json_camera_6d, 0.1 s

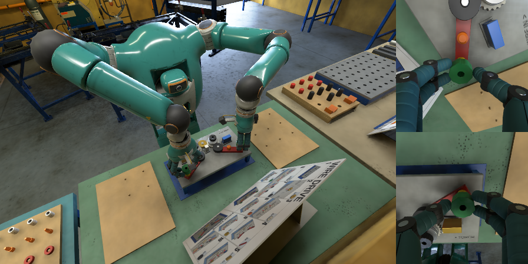R -39 125 618, 7 66 74, -87 40 -28, 28, tips 0 -23 145, 12 21 146, -12 22 146. L 160 36 676, 8 67 74, 5 -74 67, 29, tips 0 24 145, 12 -22 147, -12 -23 147. Base. Camera 650, -7 -67 -74
{"right": {"position": [-0.039, 0.125, 0.618], "rotation": [0.481, 0.632, -0.607, -0.874, 0.398, -0.278], "gripper": 0.028, "thumb": [0.000, -0.023, 0.145], "index": [0.012, 0.021, 0.146], "middle": [-0.012, 0.022, 0.146]}, "left": {"position": [0.160, 0.036, 0.676], "rotation": [-0.996, 0.015, 0.090, 0.049, -0.740, 0.671], "gripper": 0.029, "thumb": [0.000, 0.024, 0.145], "index": [0.012, -0.022, 0.147], "middle": [-0.012, -0.023, 0.147]}, "base": [0.000, 0.000, 0.000]}

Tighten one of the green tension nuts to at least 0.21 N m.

{"right": {"position": [-0.039, 0.123, 0.619], "rotation": [0.843, 0.364, -0.397, -0.535, 0.651, -0.538], "gripper": 0.031, "thumb": [0.000, -0.024, 0.145], "index": [0.012, 0.023, 0.146], "middle": [-0.012, 0.023, 0.146]}, "left": {"position": [0.160, 0.037, 0.677], "rotation": [-0.897, 0.370, -0.243, -0.436, -0.642, 0.631], "gripper": 0.036, "thumb": [0.000, 0.027, 0.145], "index": [0.012, -0.026, 0.147], "middle": [-0.012, -0.025, 0.147]}, "base": [0.000, 0.000, 0.000]}
